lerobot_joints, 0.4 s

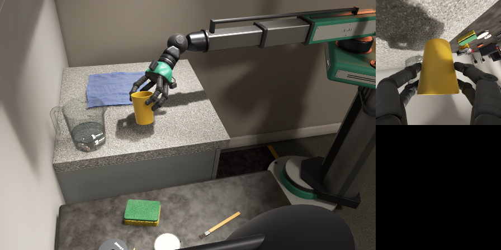R joints -39 191 207 46 -49 -129, 773 760 978, 17 84 -52, -90 35 27, 55, tips 19 -36 147, 18 35 146, -18 37 146, -18 -38 146. Torso joints 776. Camera 416 1502 1559, 20 -75 -63, -95 -30 6
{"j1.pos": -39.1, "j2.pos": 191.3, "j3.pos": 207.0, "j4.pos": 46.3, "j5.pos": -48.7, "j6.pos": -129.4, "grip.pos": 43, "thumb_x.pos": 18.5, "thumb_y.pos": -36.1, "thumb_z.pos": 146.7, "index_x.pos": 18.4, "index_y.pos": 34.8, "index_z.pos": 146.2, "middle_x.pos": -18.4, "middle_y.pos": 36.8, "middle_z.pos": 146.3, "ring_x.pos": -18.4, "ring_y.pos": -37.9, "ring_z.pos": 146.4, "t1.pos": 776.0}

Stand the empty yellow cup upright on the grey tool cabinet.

{"j1.pos": -41.6, "j2.pos": 187.7, "j3.pos": 203.2, "j4.pos": 27.3, "j5.pos": -46.5, "j6.pos": -121.4, "grip.pos": 32, "thumb_x.pos": 18.4, "thumb_y.pos": -24.6, "thumb_z.pos": 144.9, "index_x.pos": 18.4, "index_y.pos": 17.6, "index_z.pos": 142.7, "middle_x.pos": -18.4, "middle_y.pos": 22.2, "middle_z.pos": 143.8, "ring_x.pos": -18.4, "ring_y.pos": -20.9, "ring_z.pos": 143.6, "t1.pos": 776.0}
